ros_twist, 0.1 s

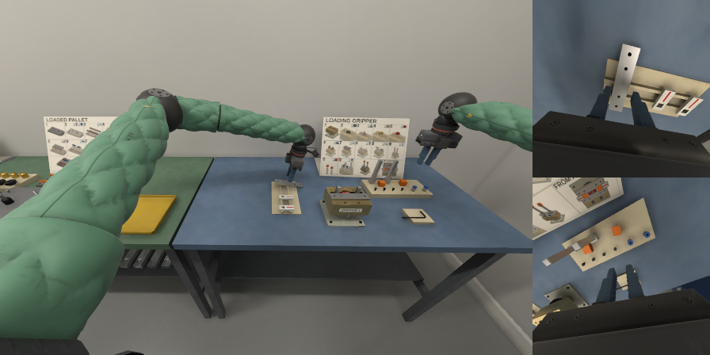R 888 -456 182, 0 0 -100, -1 -100 0, 18. L 839 66 60, -4 21 -98, -98 -22 0, 35. Base. Camera 151 17 545, 79 19 -58, 23 -97 0

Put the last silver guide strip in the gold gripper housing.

right_twist: {linear: {x: 0.000, y: 0.000, z: 0.000}, angular: {x: 0.00, y: 0.00, z: 0.00}}
right_gripper: {position: 0.018}
left_twist: {linear: {x: -0.001, y: 0.000, z: -0.011}, angular: {x: 0.00, y: 0.00, z: 0.00}}
left_gripper: {position: 0.035}
cmd_vel: {linear: {x: 0.000, y: 0.000}, angular: {z: 0.00}}
